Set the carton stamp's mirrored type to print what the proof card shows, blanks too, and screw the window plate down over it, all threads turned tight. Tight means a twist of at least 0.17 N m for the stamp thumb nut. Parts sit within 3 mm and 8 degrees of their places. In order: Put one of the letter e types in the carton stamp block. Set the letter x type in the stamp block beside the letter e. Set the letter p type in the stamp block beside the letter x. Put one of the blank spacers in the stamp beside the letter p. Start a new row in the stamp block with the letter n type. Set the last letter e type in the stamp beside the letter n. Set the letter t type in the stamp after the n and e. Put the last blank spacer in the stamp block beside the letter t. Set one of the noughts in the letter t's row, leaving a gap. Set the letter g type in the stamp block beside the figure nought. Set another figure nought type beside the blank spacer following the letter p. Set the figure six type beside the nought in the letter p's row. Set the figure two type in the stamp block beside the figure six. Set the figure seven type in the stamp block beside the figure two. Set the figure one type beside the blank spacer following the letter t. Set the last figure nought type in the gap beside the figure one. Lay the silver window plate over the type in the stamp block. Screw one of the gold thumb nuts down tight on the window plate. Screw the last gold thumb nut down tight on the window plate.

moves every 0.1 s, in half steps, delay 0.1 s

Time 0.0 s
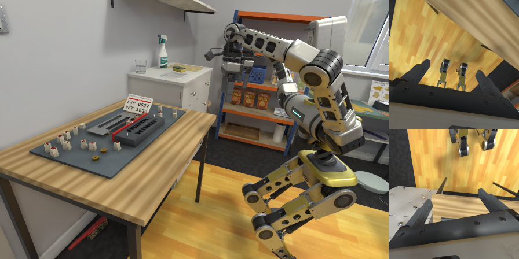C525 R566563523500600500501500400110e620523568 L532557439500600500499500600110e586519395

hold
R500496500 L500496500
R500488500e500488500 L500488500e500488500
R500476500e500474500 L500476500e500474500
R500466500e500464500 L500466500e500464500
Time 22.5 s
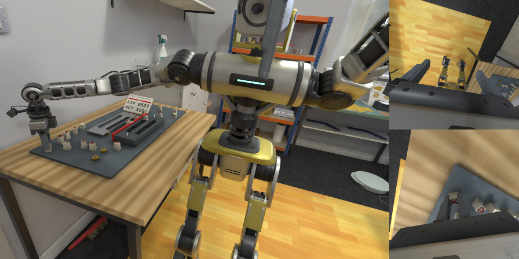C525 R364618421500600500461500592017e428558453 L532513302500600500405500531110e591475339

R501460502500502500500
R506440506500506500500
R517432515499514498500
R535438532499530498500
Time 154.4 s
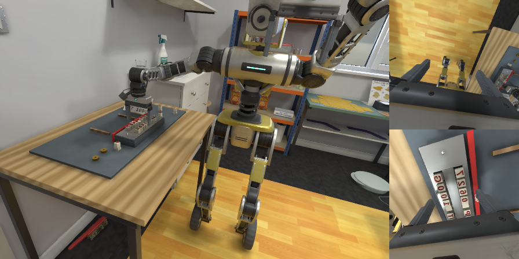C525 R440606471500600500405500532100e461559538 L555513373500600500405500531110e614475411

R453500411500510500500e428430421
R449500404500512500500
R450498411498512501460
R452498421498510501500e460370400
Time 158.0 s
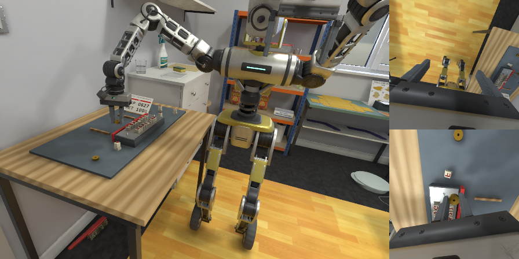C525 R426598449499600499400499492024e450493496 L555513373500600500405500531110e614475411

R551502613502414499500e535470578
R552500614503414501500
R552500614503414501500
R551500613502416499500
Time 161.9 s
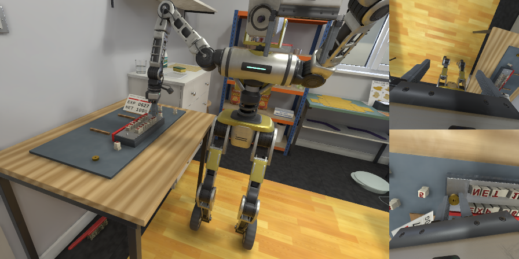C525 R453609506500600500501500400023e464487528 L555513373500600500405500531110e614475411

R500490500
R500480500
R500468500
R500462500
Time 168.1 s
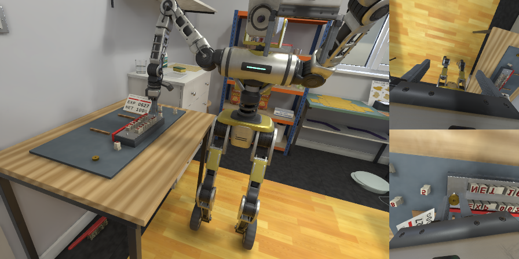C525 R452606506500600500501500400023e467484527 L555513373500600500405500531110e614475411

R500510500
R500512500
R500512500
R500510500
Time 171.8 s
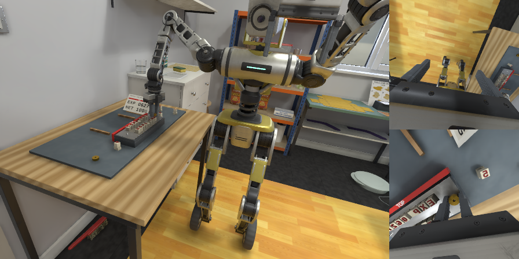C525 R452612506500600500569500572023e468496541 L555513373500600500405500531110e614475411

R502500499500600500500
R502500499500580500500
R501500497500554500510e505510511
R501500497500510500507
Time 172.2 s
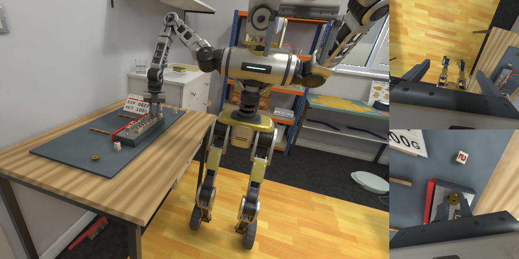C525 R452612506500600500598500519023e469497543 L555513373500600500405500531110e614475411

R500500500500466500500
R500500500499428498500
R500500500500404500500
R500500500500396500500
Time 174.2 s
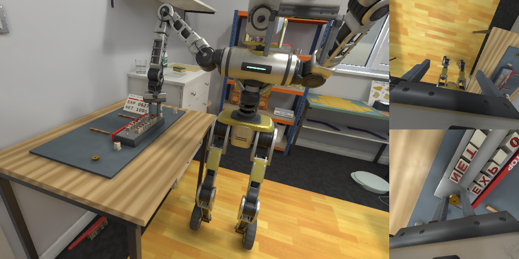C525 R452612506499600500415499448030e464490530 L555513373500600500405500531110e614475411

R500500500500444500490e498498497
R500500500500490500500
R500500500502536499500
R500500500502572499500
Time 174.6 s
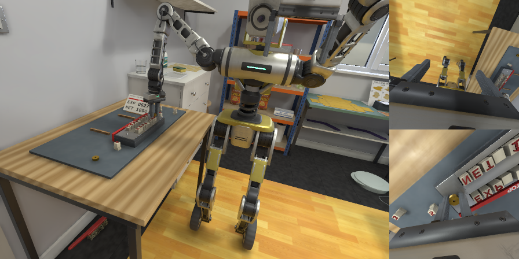C525 R452611506500600500431500427023e463489529 L555513373500600500405500531110e614475411

R500500500500596500500
R500500500498606501500
R501500502500606500500
R501500502500606500500
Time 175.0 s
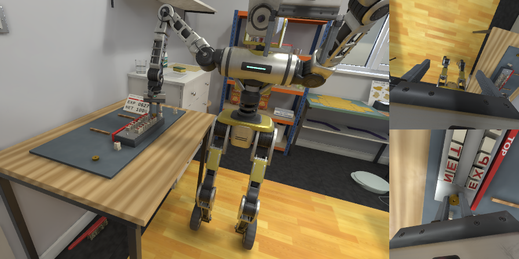C525 R452611506500600500400500491023e464490531 L555513373500600500405500531110e614475410

R501500502500606500500
R501500502500606500500
R503500501500606500500
R503500501500606500500
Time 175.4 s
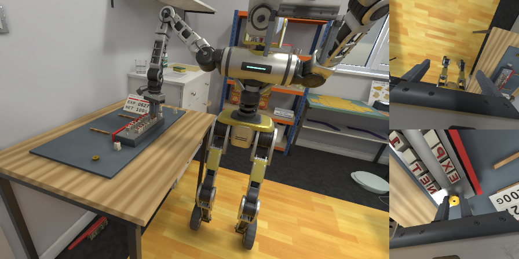C525 R452612506500600500424500565023e465492534 L555513373500600500405500531110e614475410

R503500501500606500500
R503500501499606498500
R503500501499606498500e510512519
R504500499500606500500
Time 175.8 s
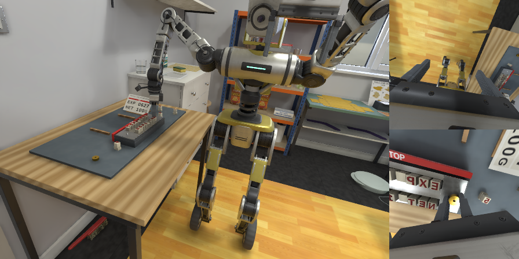C525 R452612506500600500494500600023e467493537 L555513373500600500405500531110e614475411

R503500498500606500500
R503500498499608498500
R503500498499608498500
R503500498499606498500e507512517
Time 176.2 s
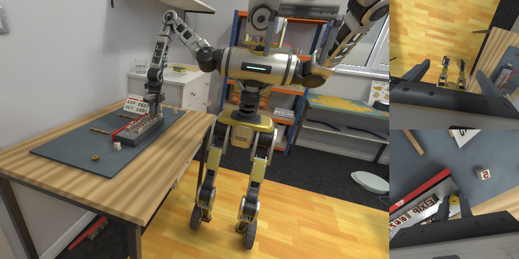C525 R452612506500600500568500573023e468495541 L555513373500600500405500531110e614475411

R503500498500602500500
R502500496500584500500
R502500496499560498500
R502500496497532499500
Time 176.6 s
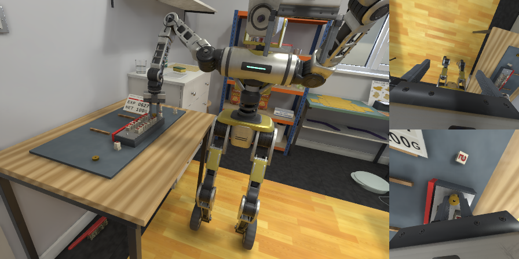C525 R452612506500600501598500518023e469497543 L555513373500600500405500531110e614475411

hold
hold
R500500500500500500500
hold
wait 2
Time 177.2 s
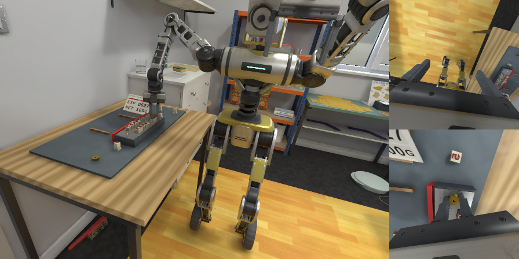C525 R452612506500600500600500504023e470498544 L555513373500600500405500531110e614475410

R501500497500476500510
R501500497500450500507
R502500499500424500500
R500500500500404500500
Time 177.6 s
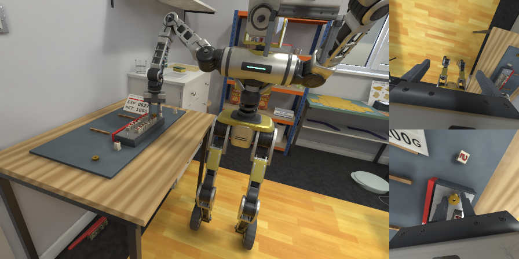C525 R452612506500600500596500529030e469497543 L555513373500600500405500531110e614475410

R500500500500396500500e495492489
R500500500500394500500
R500498500500394500500
R500498500500394500500
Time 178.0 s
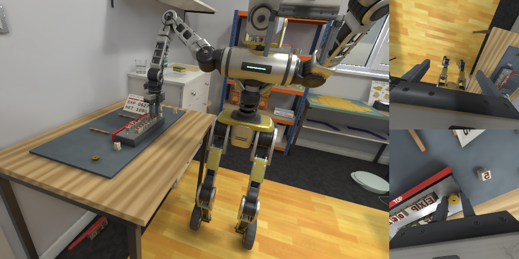C525 R452612506500600500547500588030e468495540 L555513373500600500405500531110e614475410

R500500500500394500500
R500500500500394500500e494494487
R500500500500394500500
R500500500500394500500
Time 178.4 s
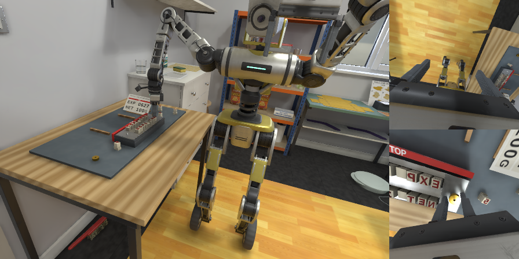C525 R452611506500600500469500595030e466493537 L555513373500600500405500531110e614475411

R500500500500394500500
R500500500500394500500e495496489
R500500500500394500500
R500500500500394500500
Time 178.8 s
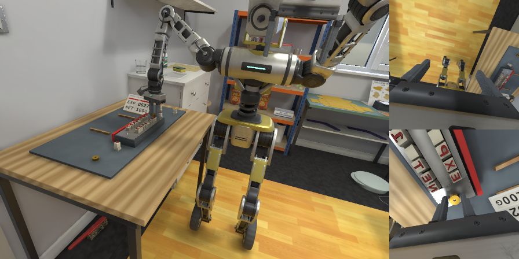C525 R452611506500600500415500553030e465491534 L555513373500600500405500531110e614475410

R500500500500394500500
R500500500500394500500e496494486
R500500500500394500500
R500500500500398500500
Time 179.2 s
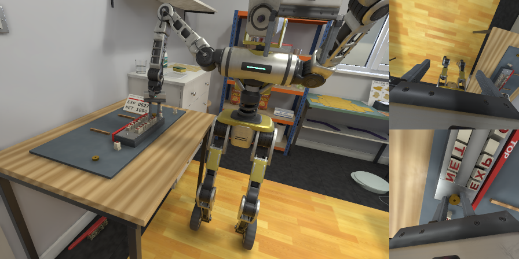C525 R452611506500600500403500475030e464489530 L555513373500600500405500531110e614475410

R500500500500416500500
R500500500500444500490
R500500500500490500500
R500500500500536500500
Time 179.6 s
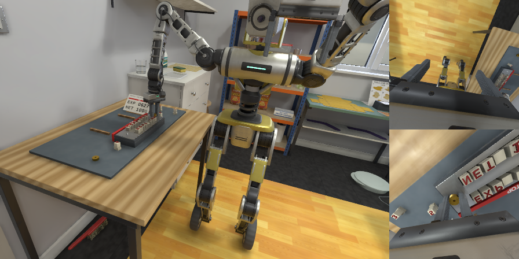C525 R452611506500600500436500423023e463488527 L555513373500600500405500531110e614475410

R500500500500572500500
R500500500500596500500
R500500500500606500500
R500500500500606500500
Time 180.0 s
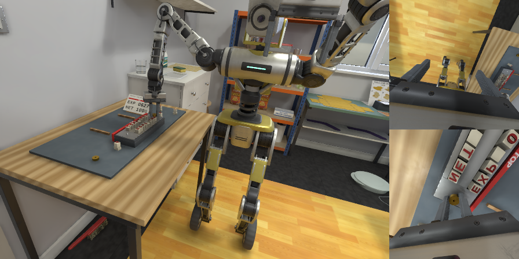C525 R452611506500600500404500471023e463489529 L555513373500600500405500531110e614475411

R501500502500606500500
R501500502500606500500
R501500502500606500500e507510522
R503500501500606500500
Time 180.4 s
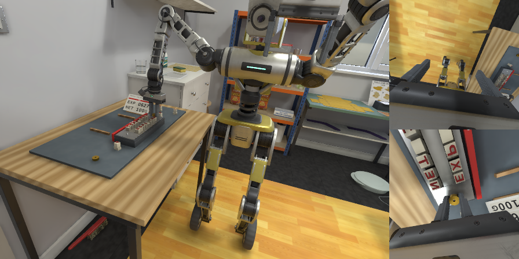C525 R452611506500600500412500548023e465491533 L555513373500600500405500531110e614475411

R503500501500606500500
R503500501499606498500
R503500501499608498500
R503500501500608500500
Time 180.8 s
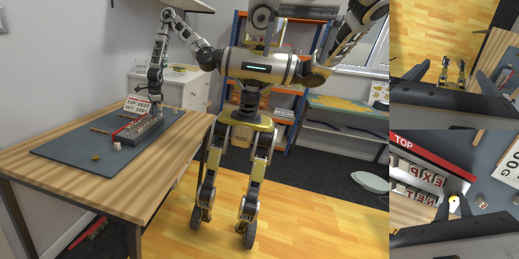C525 R452611506500600500474500597023e466493537 L555513373500600500405500531110e615474410

R503500501500606500500e508510516
R503500498500606500500
R503500498500606500500
R503500498499606498500
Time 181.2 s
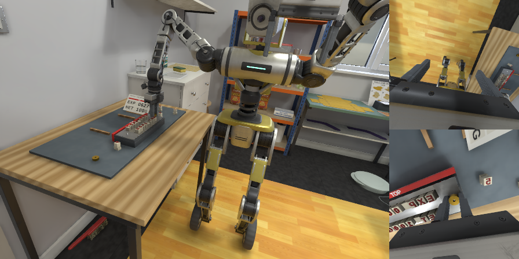C525 R452611506499600501552500585023e468495540 L555513373500600500405500531110e615475410

R503500498497606499500
R503500498498602501500e509512518
R502500496500584500500
R502500496499556498510
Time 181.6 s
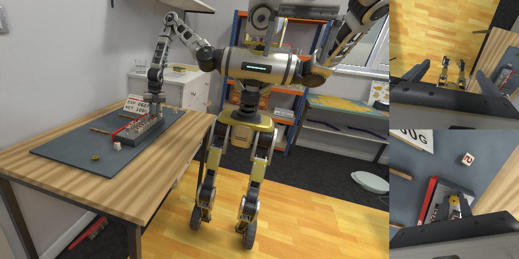C525 R452612506499600500597501525023e469497543 L555513373500600500405500531110e615474410

R501500497499510498507
R500500500500466500500
R500500500500428500500
R500500500500404500500
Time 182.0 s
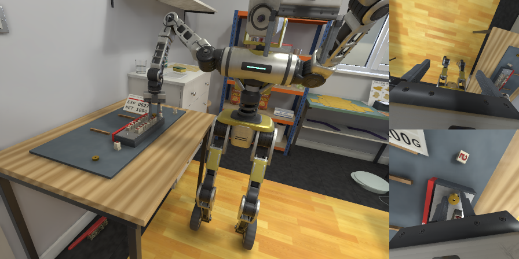C525 R452612506500600500598500521030e469497543 L555513373500600500405500531110e615474410

R500500500500394500500
R500500500500394500500e496492491
R500500500500394500500
R500500500500394500500
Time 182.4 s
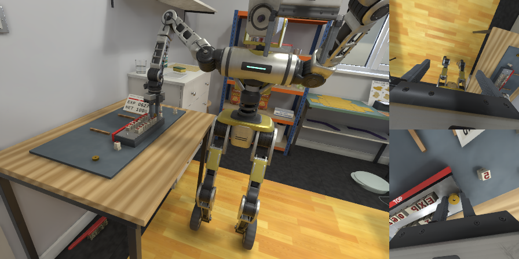C525 R452612506500600500548500588030e468495540 L555513373500600500405500531110e615474410

R500500500500394500500
R500500500500394500500e495492489
R500500500500394500500
R500500500500394500500
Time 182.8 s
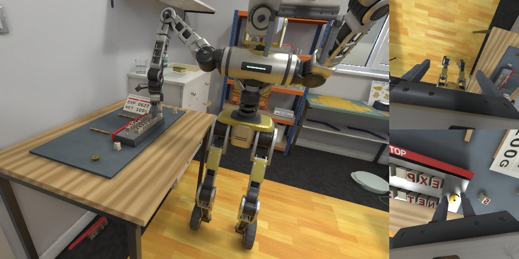C525 R452612506500600500469500595030e466493537 L555513373500600500405500531110e614474410

R500500500500394500500
R500500500500394500500e497494488
R500500500499394498500
R500500500500394500500
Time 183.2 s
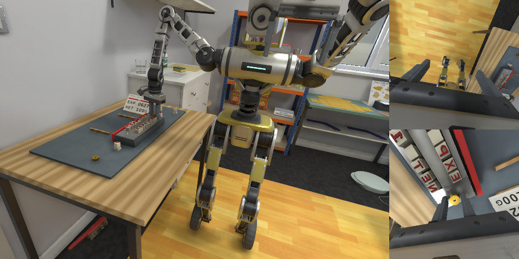C525 R452612506500600500410500544030e465491534 L555513373500600500405500531110e614475410

R500500500500394500500
R500500500500394500500
R498500501500394500500e495494489
R500500500500398500500
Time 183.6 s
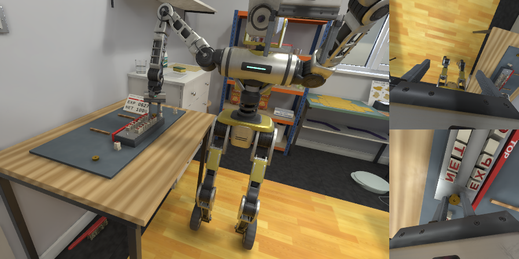C525 R452612506500600500406500466030e464489530 L555513373500600500405500531110e614475411

R500500500500416500500
R500500500500440500500
R500500500500468500500
hold
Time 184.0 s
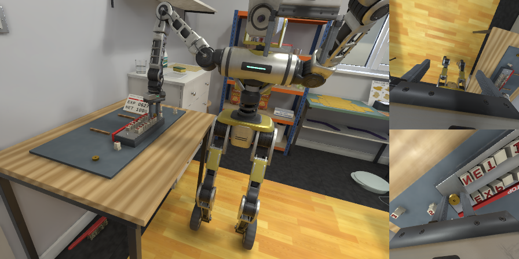C525 R452612506500600500439500421030e463488527 L555513373500600500405500531110e614475410

R500500500500498500500
hold
hold
R500500500500524500490
R500500500500550500500
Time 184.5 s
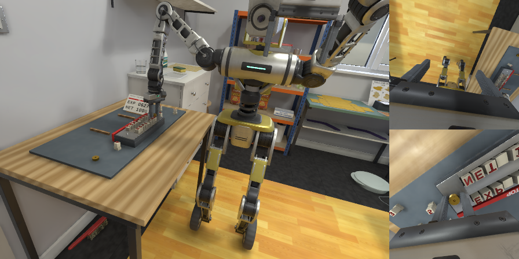C525 R452612506500600500440500420030e462488527 L555513373500600500405500531110e614475410

R500500500500574500500
R500500500500594500500
R500500500500604500500
R500500500500606500500
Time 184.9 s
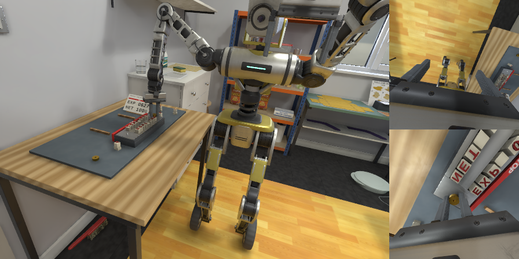C525 R452612506500600500408500461023e463489529 L555513373500600500405500531110e614475410

R500500500500606500500
R500500500500606500500
R502500499500608500500e509510521
R502500499500608500500
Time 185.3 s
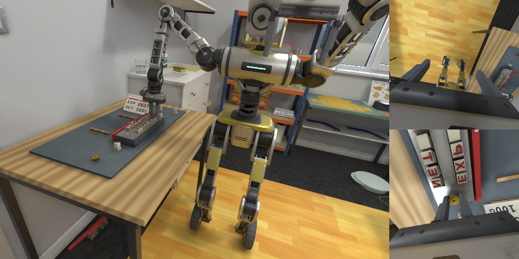C525 R452612506500600500408500539023e464491533 L555513373500600500405500531110e614475410

R502500499500606500500
R502500499500606500500
R502500499500606500500
R502500499500606500500
